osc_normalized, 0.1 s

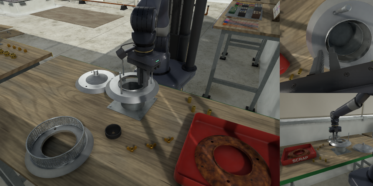R 431 173 131, 0 0 -100, -4 -100 0, 14. Base. Camera 891 509 507, -64 -49 -60, -61 79 0

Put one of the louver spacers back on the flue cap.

[-0.017, 0.015, 0.145, 0.000, 0.000, 0.000, 0.75, 0.000, 0.000, 0.000]
